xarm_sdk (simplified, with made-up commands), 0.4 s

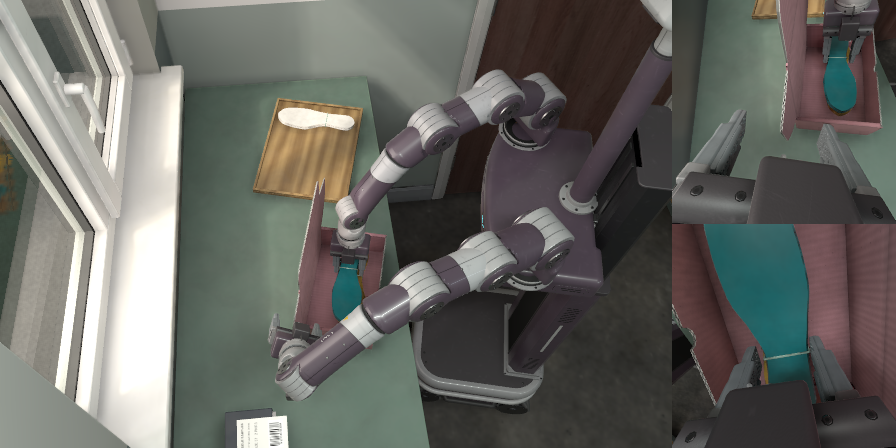R 457 131 75, -1 13 -99, 100 -1 -1, 55. L 544 384 254, 18 -72 -67, -96 1 -27, 80. Base. Camera 385 894 1541, 7 -52 -85, -99 -15 0
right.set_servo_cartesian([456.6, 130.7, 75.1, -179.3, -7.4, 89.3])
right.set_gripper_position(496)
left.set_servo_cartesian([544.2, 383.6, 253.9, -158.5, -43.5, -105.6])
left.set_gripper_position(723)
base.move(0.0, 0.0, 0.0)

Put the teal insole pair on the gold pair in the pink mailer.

right.set_servo_cartesian([456.8, 131.4, 44.8, -179.6, -7.6, 89.4])
right.set_gripper_position(402)
left.set_servo_cartesian([544.1, 383.5, 254.1, -158.5, -43.5, -105.7])
base.move(-0.1, -0.2, 0.0)
